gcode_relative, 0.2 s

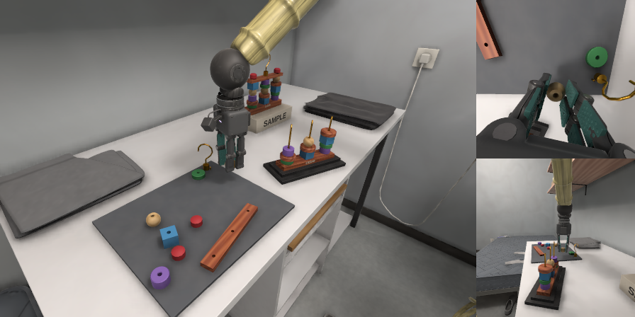R 753 -81 850, -1 0 -100, 87 -49 -1, 27. Camera 457 413 1204, 41 -75 -52, -87 -49 1

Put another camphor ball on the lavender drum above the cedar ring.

G91 G1 X-18.8 Y-20.1 Z35.6 A0.0 B0.0 C0.0 S17.5
